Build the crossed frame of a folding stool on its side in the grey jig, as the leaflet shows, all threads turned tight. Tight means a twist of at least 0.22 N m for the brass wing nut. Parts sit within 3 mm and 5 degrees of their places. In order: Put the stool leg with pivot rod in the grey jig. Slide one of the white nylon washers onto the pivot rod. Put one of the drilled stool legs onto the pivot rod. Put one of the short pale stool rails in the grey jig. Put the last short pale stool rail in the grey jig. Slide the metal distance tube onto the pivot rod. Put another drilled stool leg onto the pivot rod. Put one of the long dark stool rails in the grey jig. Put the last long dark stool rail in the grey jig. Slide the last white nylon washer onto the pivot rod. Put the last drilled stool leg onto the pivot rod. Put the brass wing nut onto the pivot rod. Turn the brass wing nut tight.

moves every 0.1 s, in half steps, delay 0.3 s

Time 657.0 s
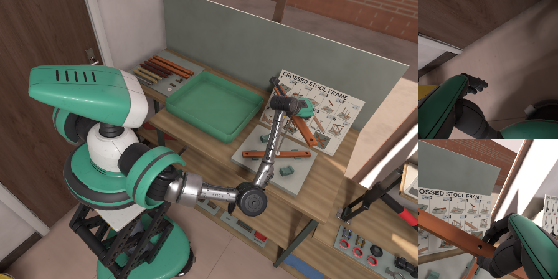C549 R597667435514591538593474527024t516523624i522562625m505562625r490543556l478542551e545685349 L357877433540588475587455480096t515512623i521394624m504394625r487393622l472396602e370741424

R504510502
R504508502
R503504503
R504502502
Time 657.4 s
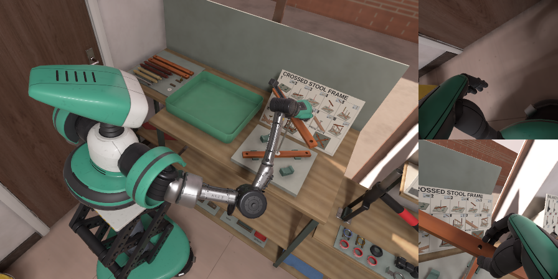C549 R597669435514591538592474528024t515523624i522562625m505562625r490543556l478542551e544686348 L357877433540588475587455480096t515512623i521394624m504394625r487393622l472396602e370741424

hold
R503500499
R506500496498502504500
R506500496498500505500t501536486i499483494
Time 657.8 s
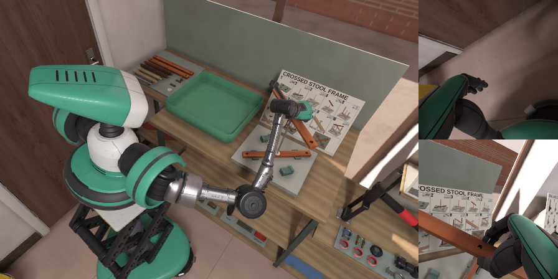C549 R598670435514591538592474528024t515523624i522562625m505562625r490543556l478542551e544686348 L357877433540588475587455480096t515512623i521394624m504394625r487393622l472396602e370741424

R503500499499500508500
R503500503494500513500
R502502505490502517500
R501502507488502517500
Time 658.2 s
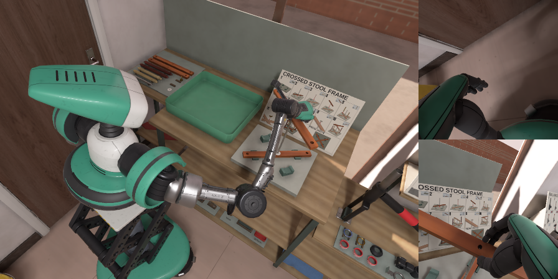C549 R598670435512592537593476528024t515523624i522562625m505562625r490543556l478542551e544686349 L357877433540588475587455480096t515512623i521394624m504394625r487393622l472396602e370741424

R500504504490500513500
R499504502491500509500
R497504501495500507500
R497506501498500504500
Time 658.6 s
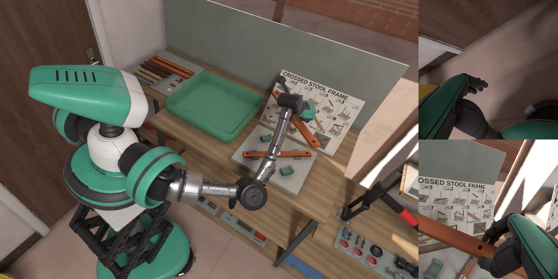C549 R599671435502595532595489528024t514523624i523562625m505562626r490543556l478542551e545683355 L357877433540588475587455480096t515512623i521394624m504394625r487393622l472396602e370741424

R497508501
R498508499
R500508500
R504506502499500508500
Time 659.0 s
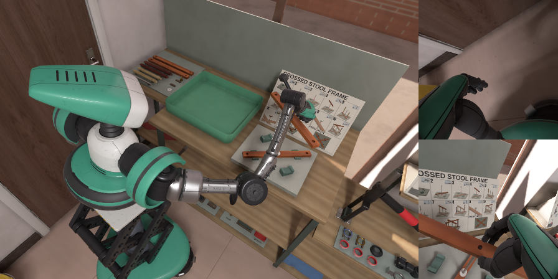C549 R599673436497596528596495528024t514524624i523562625m505562626r490543556l478542551e545682358 L357877433540588475587455480096t515512623i521394624m504394625r487393622l472396602e370741424

R507502503495500517500
R507500499503500517500
R505500493515500511500
R500502489516500498500
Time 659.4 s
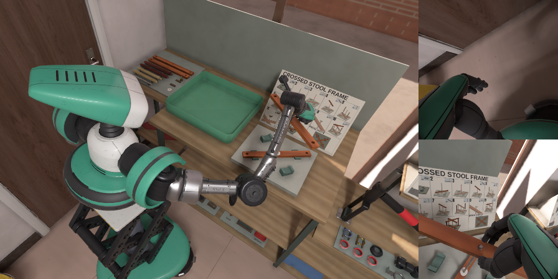C549 R599674436496596528596495528024t514524624i523562625m505562626r490543556l478542551e545682358 L357877433540588475587455480096t515512623i521394624m504394625r487393622l472396602e370741424

R495502491511500485500
R492500499500500485500
R495500507488500493500
R499502508488500501500
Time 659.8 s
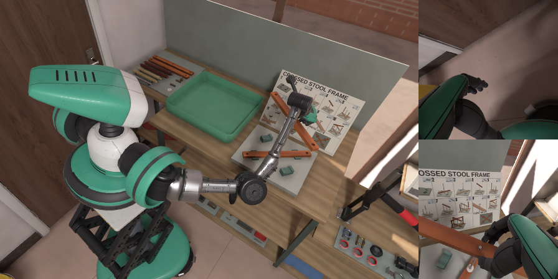C549 R599675435488593533596502529024t513524624i523562625m506562626r490543556l478542551e545683357 L357877433540588475587455480096t515512623i521394624m504394625r487393622l472396602e370741424

R501506503497500507500
R501506498
hold
R500500500502500501500t505536486i498482493m500481491
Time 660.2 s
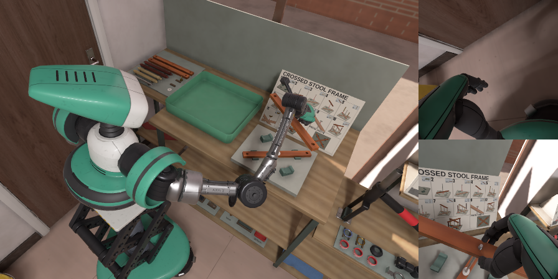C549 R599675436494595530596497529024t513524624i523562625m506562626r490543556l478542551e545683357 L357877433540588475587455480096t515512623i521394624m504394625r487393622l472396602e370741424

R500498500
R500500500
R500512500
R498530499e498512479
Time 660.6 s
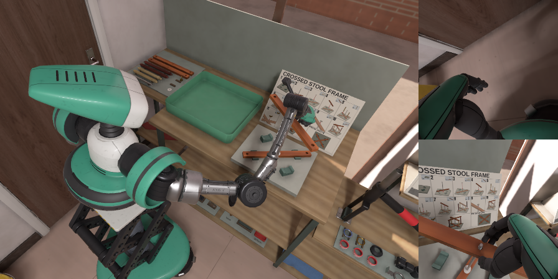C549 R599676435491595530596500529024t513524624i523562625m506562626r490543556l478542551e545684357 L357877433540588475587455480096t515512623i521394624m504394625r487393622l472396602e370741424

R499548497
R501562498
R500566500502500501500
R500568500
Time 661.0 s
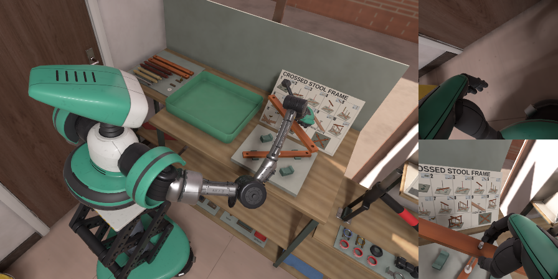C549 R599679436491595531596500528024t514523624i523562625m508562626r490543556l478542551e545685355 L357877433540588475587455480096t515512623i521394624m504394625r487393622l472396602e369741423

R501568498502502501500
R501570498
R501568498t506536486m497482491
R500568500503500499500
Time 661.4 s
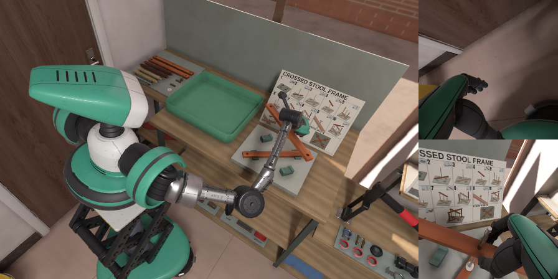C549 R599694435491595531596500529024t514523624i523562625m508562626r490543556l478542551e543691349 L357877433540588475587455480096t515512623i521394624m504394625r487393622l472396602e369741423

R500568500
R501568498
R501566498
R500562500
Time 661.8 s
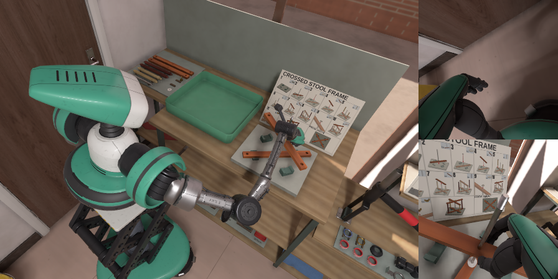C549 R599709435491594532596500528024t515523624i523562625m508562626r490543556l478542551e541697344 L357877433540588475587455480096t515512623i521394624m504394625r487393622l472396602e369741423

R500550500
R500534500
R500518500
hold
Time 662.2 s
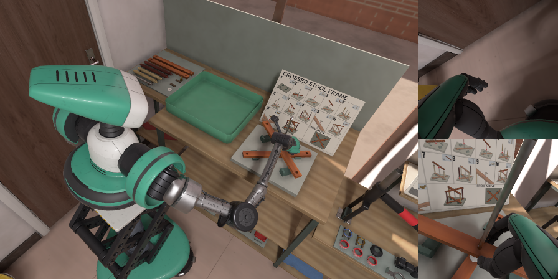C549 R599723435491594533596499528024t515523624i523562625m507562626r490543556l478542551e538701341 L357877433540588475587455480096t515512623i521394624m504394625r487393622l472396602e369741423

hold
hold
R494498499
R487500499499500497500
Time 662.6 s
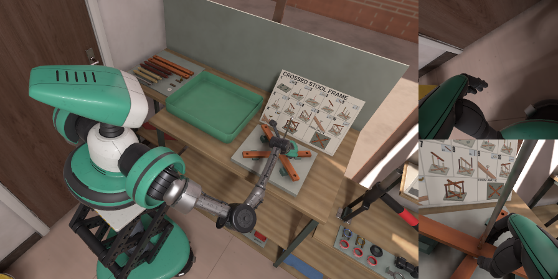C549 R599728435491594533596499528024t515523624i523562625m507562626r490543556l478542551e537703341 L357877433540588475587455480096t515512623i521394624m504394625r487393622l472396602e369741423

hold
hold
R498502499
R500504500
R500504500
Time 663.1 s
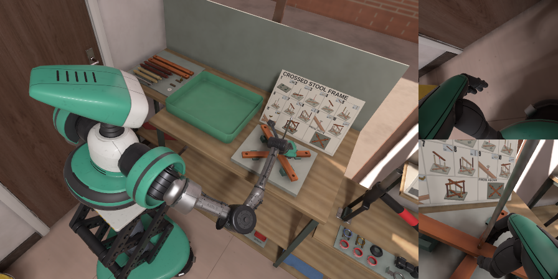C549 R598728435492594532596498528024t515523624i523562625m507562626r490543556l478542551e537703340 L357877433540588475587455480096t515512623i521394624m504394625r487393622l472396602e369741423

R500506500e502494496
R498508499
R500508500
R500508500
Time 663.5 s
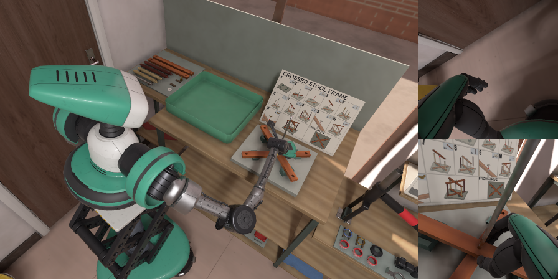C549 R597729435492594532596499528024t516523624i523562625m507562626r490543556l478542551e537703340 L357877433540588475587455480096t515512623i521394624m504394625r487393622l472396602e369741423

R500508500
hold
R500510500
hold
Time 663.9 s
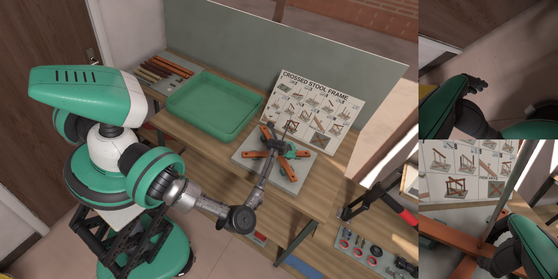C549 R597730435492594533596498528024t515523624i523562625m507562626r490543556l478542551e537702339 L357877433540588475587455480096t515512623i521394624m504394625r487393622l472396602e369741423

hold
hold
R500500500
hold
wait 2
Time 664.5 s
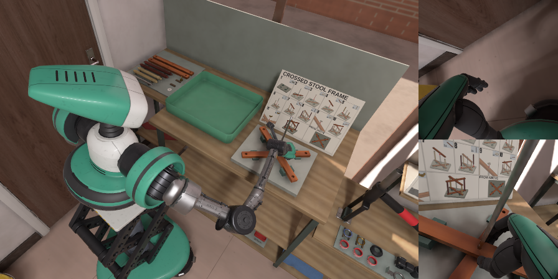C549 R597731435492594533596498528024t515523624i523562625m507562625r490543556l478542551e537703339 L357877433540588475587455480096t515512623i521394624m504394625r487393622l472396602e369741423

R500498500
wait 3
R500500500t503526492i498488495m498487494
Rt501508499i499496499m499496499
Rt500499500i500501500m500501500
Rt500499500i500501500m501501500
Rt500499500i500502500m501502500
Rt500498500i500502500m500502500
Rt500496499i500507500m500508499r500499502l500499501
